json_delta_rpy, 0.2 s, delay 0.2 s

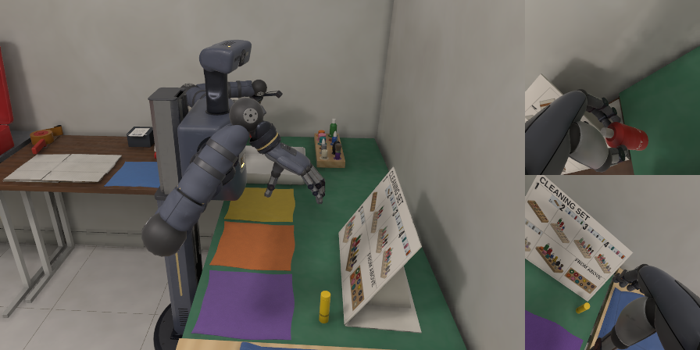R 299 -419 356, 0 0 -100, 100 0 0, 96, tips 15 -12 123, 21 106 124, 4 106 125, -13 107 122, -28 104 102. L 93 670 144, -13 -3 -99, 25 -97 0, 32, tips 16 -22 125, 24 -69 126, 6 -69 125, -10 -41 57, -22 -41 52. Base. Camera 299 -1293 842, -7 89 -45, 100 8 -1

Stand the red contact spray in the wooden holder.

{"left": {"position": {"x": 32.1, "y": 4.6, "z": 7.0}, "rotation": {"roll": 0.0, "pitch": 0.0, "yaw": -7.1}, "grip": 0.18, "index": {"index_x": -1.2, "index_y": 0.5, "index_z": -0.9}}}
